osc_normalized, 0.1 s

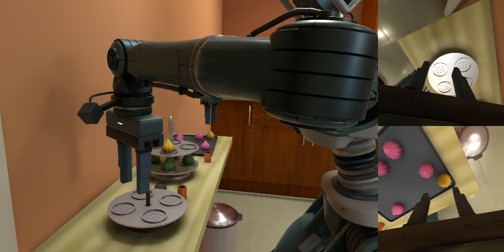R 404 -412 948, -1 1 -100, -27 -96 0, 46. L 401 356 985, 2 -1 -100, 83 -56 2, 46. Base. Camera 188 800 1188, 24 -95 -21, -97 -25 1

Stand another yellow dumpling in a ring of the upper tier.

[0.001, -0.013, -0.043, 0.000, 0.000, 0.000, 0.16, 0.000, 0.000, 0.000, 0.000, 0.000, 0.000, 0.16, 0.000, 0.000, 0.000]
